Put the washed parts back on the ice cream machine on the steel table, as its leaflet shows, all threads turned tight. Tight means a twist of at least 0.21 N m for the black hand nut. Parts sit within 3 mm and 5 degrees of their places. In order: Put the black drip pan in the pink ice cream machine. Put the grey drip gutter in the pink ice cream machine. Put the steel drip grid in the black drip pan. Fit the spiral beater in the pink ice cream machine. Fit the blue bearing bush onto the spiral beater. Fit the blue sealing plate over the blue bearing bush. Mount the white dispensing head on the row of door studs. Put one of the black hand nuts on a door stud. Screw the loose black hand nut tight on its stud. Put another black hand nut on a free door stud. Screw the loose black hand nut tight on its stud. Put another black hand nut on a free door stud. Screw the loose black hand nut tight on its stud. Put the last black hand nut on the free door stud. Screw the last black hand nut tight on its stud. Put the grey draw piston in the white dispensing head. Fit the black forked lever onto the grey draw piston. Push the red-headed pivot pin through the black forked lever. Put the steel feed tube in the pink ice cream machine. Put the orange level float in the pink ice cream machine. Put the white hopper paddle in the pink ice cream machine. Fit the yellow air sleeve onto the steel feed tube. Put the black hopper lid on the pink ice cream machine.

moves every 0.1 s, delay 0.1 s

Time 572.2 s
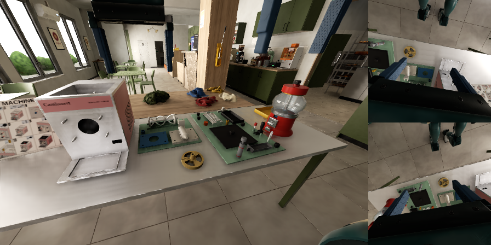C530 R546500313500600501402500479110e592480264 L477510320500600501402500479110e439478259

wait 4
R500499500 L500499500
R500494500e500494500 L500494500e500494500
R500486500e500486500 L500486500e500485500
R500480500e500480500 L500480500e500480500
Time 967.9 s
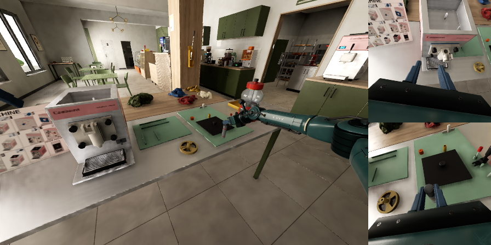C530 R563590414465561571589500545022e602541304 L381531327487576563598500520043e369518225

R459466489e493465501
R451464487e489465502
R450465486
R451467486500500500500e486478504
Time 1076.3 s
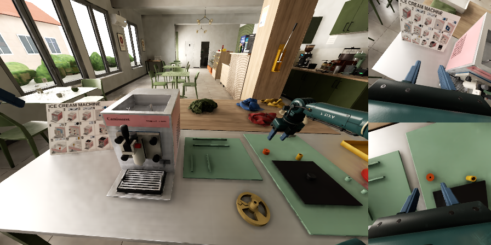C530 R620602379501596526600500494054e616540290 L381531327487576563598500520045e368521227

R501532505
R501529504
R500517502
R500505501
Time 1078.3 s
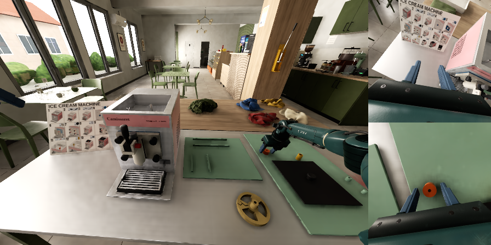C530 R621628384501596526600501493054e607552300 L381531327487576563598500520045e368521227

R500500500500500500460
R500500500500500500460
R500500500500500500460
R500500500500500500460
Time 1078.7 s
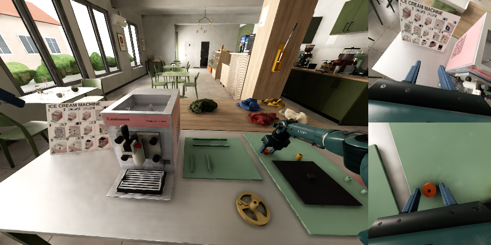C530 R621628384501596526600501494035e607552300 L381531327487576563598500520045e368521227

R500500500500500500465
hold
hold
hold
R500488500
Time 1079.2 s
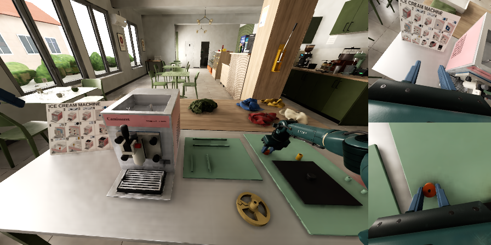C530 R621628384501596526600501494029e607552300 L381531327487576563598500520045e368521227

R500476499
R500470498
R497469495499499499500
R492461487499497499500
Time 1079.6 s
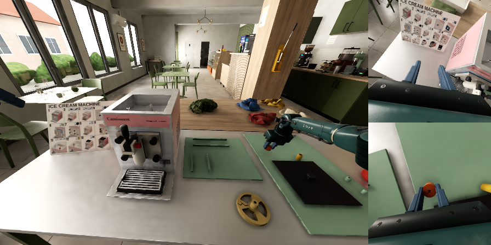C530 R620616383501597526600500494029e611546296 L381531327487576563598500520045e368521227

R487452478500495500500
R485448473500495501500
R484449473500495501500e518486471
R481450475499495500500
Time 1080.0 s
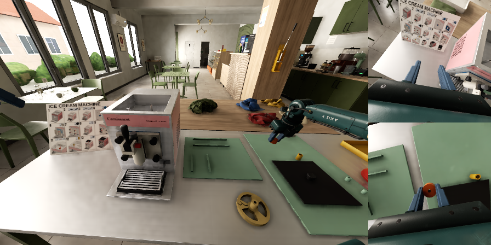C530 R614595372499596527600500502029e620538283 L381531327487576563598500520045e368521227

R478453477499496500500
R469460482499496500500
R459468488499497500500
R449475494499497500500
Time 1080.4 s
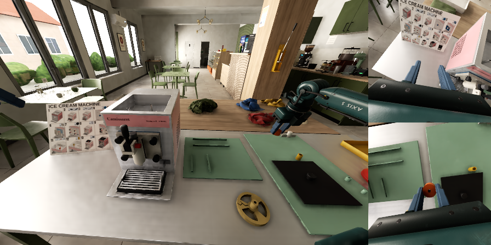C530 R598576364498596526600500507029e622536279 L381531327487576563598500520045e368521227

R444480498
R442482500500498501500e485484520
R442483500e482482521
R442483499500498500500e479483523
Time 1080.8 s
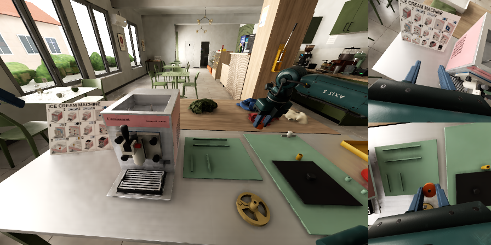C530 R572567364497597526599500510029e616529287 L381531327487576563598500521045e368521227

R441483499e476481523
R442482500500498501500
R443482499
R443483499500498500500
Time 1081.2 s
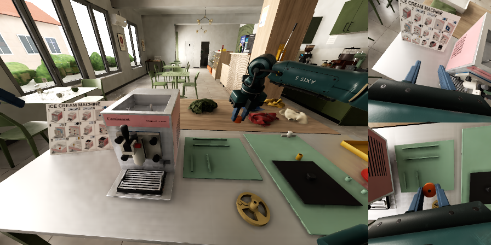C530 R547560363496597526599500513029e604521298 L381531327487576563598500521045e368521227

R442482500500498500500
R442482500
R442482499500498501500e457482517
R443483499e455483514
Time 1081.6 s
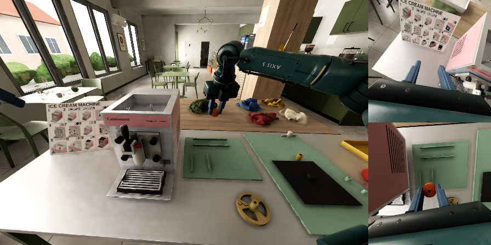C530 R525553363496597525599500515029e586514307 L381531327487576563598500521045e368521227

R442482499500498500500e452485512
R442482500
R442482500501498500500
R442483499
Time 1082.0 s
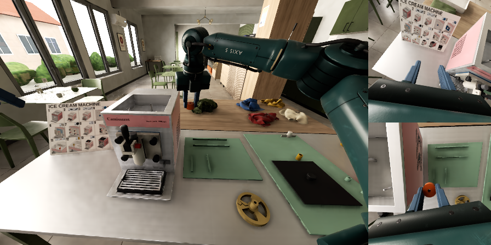C530 R496544363495597525598500518029e564508311 L381531327487576563598500521045e368521227

R444483499
R448486500500498501500
R456491500
R469505500501499500500
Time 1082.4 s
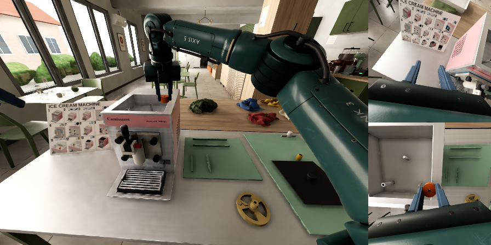C530 R476539363494597524598501520029e539507310 L381531327487576563598500521045e368521227

R482517500
R493514501
hold
hold
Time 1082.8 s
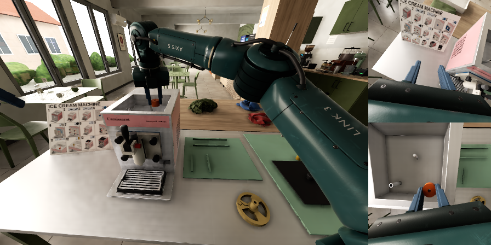C530 R472544363495597525598500520029e535509310 L381531327487576563598500520045e368521227

hold
hold
R500500500
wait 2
R500501500
R500504500
R500506500
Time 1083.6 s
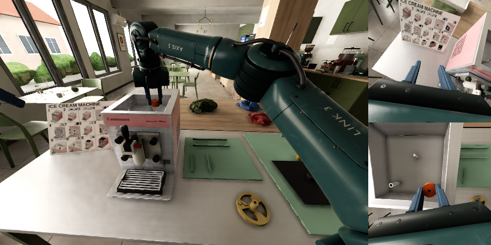C530 R471544363495597525598500520029e536509310 L381531327487576563598500520045e368521227

R500506500
R500505500
R500505500
R500506500
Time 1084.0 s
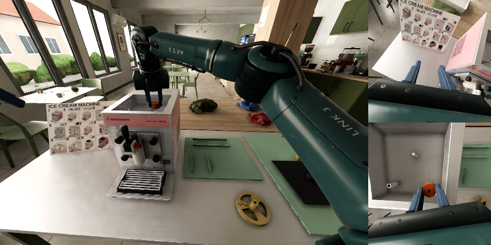C530 R471547363495597525598500520029e536510311 L381531327487576563598500520045e368521227

R501506500
R500505500500500501500
R500505500
R500505500
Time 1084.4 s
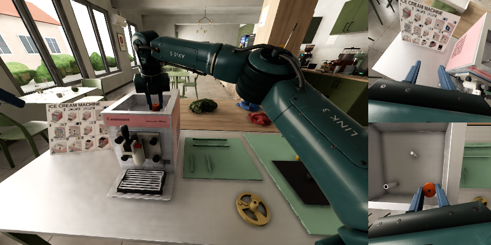C530 R471549363494597525598501520029e538511311 L381531327487576563598500520045e368521227

R500506500
R500506500
R500506500
R500506500
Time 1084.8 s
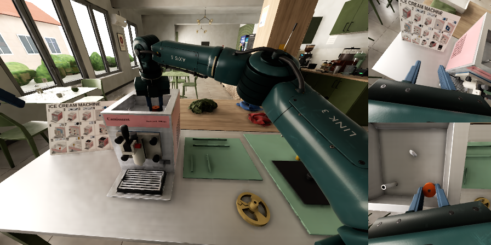C530 R471551363494597525598501520029e539512312 L381531327487576563598500520045e368521227

R500506500
R500505500
R500505500
R500506500
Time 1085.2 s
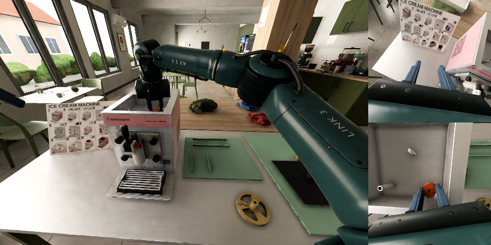C530 R471554363494597525598501520029e539513313 L381531327487576563598500520045e368521227

R500506500
R500505500
R500505500
R500506500
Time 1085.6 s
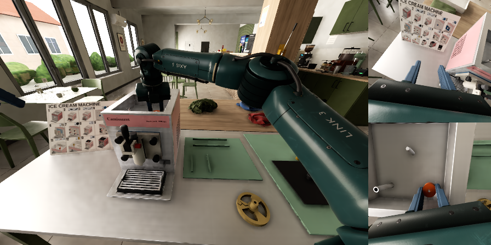C530 R471556363494597525598501520029e540514313 L381531327487576563598500520045e368521227

R500506500
R500506500
R500505500
R500505500
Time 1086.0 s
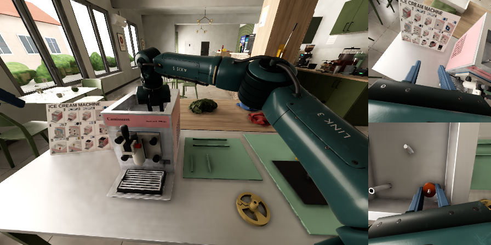C530 R471559363494597525598501520029e540515314 L381531327487576563598500520045e368521227

R500505500
R500504500
R500503500
hold
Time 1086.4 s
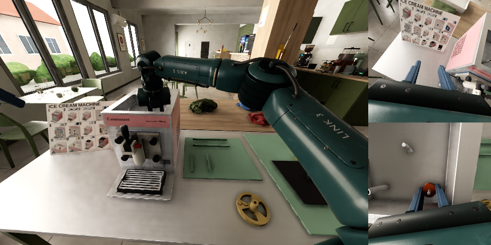C530 R471560363494597525598501520029e540516314 L381531327487576563598500520045e368521227

R500500500
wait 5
R500500500500500500513
hold
hold
hold
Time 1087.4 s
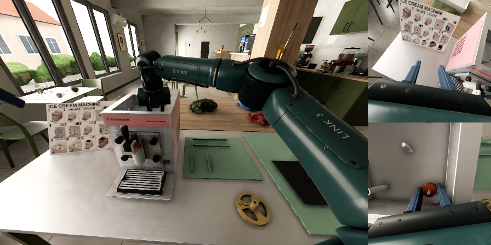C530 R471560363494597525598501520041e540516314 L381531327487576563598500520045e368521227

hold
hold
R501491500
R501482500
R500477500
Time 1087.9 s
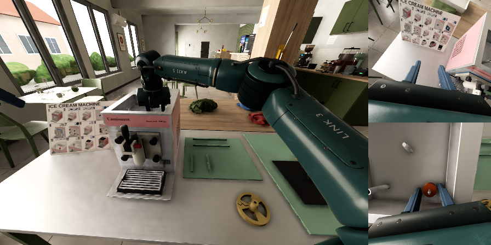C530 R471558363494597525598501520042e540514313 L381531327487576563598500520045e368521227

R500478500
R500478500
R500478500
R500479500
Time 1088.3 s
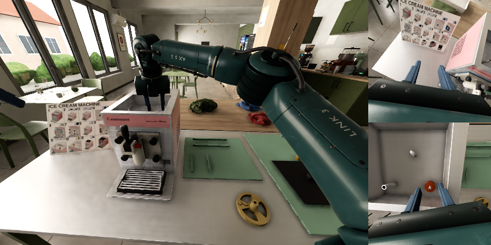C530 R472548363494597525598501520042e537511311 L381531327487576563598500520045e368521227

R500480500
R500488500
hold
hold
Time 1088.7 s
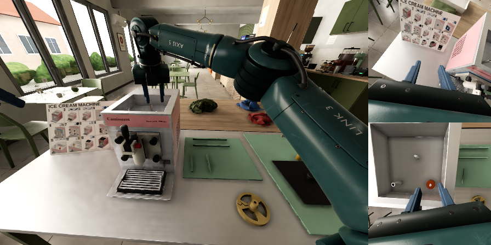C530 R472541363494597525598501520042e535509309 L381531327487576563598500520045e368521227

hold
B500498499
B501495498
B503491496
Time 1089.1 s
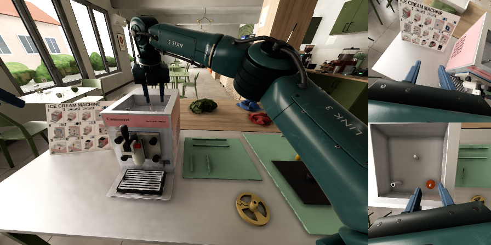C530 R472541363494597525598501520042e535509310 L381531327487576563598500520045e369521227

B504488495
B504484494
B504481492
B505478490
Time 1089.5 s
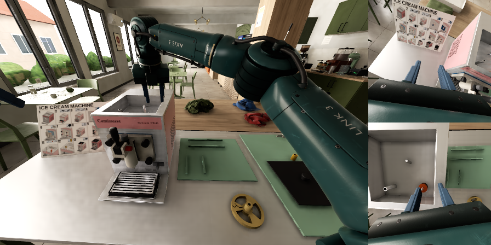C530 R472541363494597525598501520042e534509309 L381531327487576563598500520045e367521226

R501500500 B506475489
B507472489
B508470488
B508468487
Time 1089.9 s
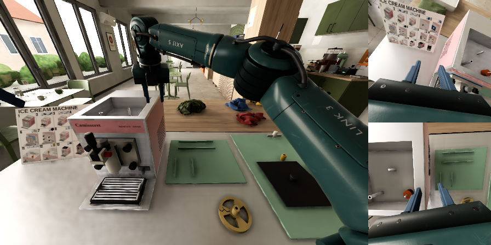C530 R472541363494597525598501520042e535509310 L381531327487576563598500520045e368521227

B508467486
B509465485
B509464484
B509462484
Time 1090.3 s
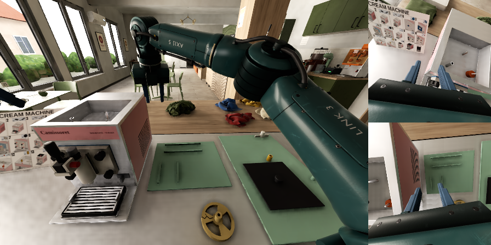C530 R472541363494597525598501520042e536509309 L381531327487576563598500520045e369521227

B509462484
B510461484
B510461484
B509462484
